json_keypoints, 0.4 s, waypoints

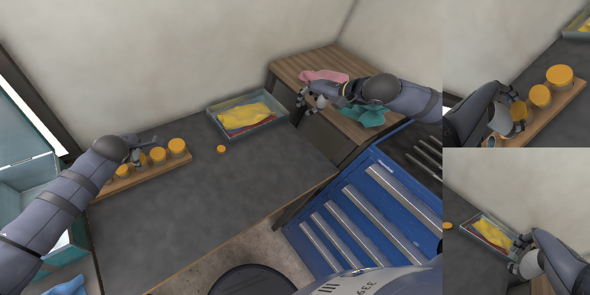R 559 -252 214, 21 4 -98, 96 19 21, 23, tips 15 28 125, 24 66 126, 6 65 125, -10 40 66, -21 39 60. L 603 299 85, 3 -5 -100, -100 1 -3, 38, tips 15 -19 124, 24 -72 125, 6 -73 126, -10 -42 56, -22 -42 51. Base. Camera 170 213 665, 55 -26 -80, -33 -94 8
{"right": {"points": [534.7, -257.2, 330.9, 539.0, -256.2, 209.1, 579.8, -248.1, 218.0], "thumb": [15.0, 27.9, 124.5], "index": [24.0, 65.8, 125.8], "middle": [6.2, 65.0, 125.1], "ring": [-10.2, 40.3, 66.0], "little": [-21.1, 38.6, 59.8]}, "left": {"points": [599.8, 304.4, 205.2, 573.9, 299.2, 84.5, 632.4, 298.6, 86.2], "thumb": [14.9, -19.1, 124.2], "index": [24.0, -72.1, 125.3], "middle": [5.6, -73.1, 125.6], "ring": [-10.5, -42.1, 55.8], "little": [-22.1, -41.9, 50.7]}, "base": [0.0, 0.0, 0.000]}

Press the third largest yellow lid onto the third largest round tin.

{"right": {"points": [534.6, -257.2, 330.9, 538.9, -256.3, 209.1, 579.8, -248.1, 218.1], "thumb": [14.6, 27.4, 124.2], "middle": [6.3, 64.9, 125.1], "ring": [-10.3, 40.4, 65.9], "little": [-20.8, 38.6, 59.8]}, "left": {"points": [599.8, 304.6, 197.0, 581.3, 299.4, 76.6, 625.1, 299.0, 77.8], "thumb": [14.9, -39.1, 120.2], "index": [22.8, -62.0, 123.4], "middle": [6.6, -63.1, 122.6], "ring": [-10.7, -42.4, 55.6], "little": [-21.4, -41.1, 51.1]}}
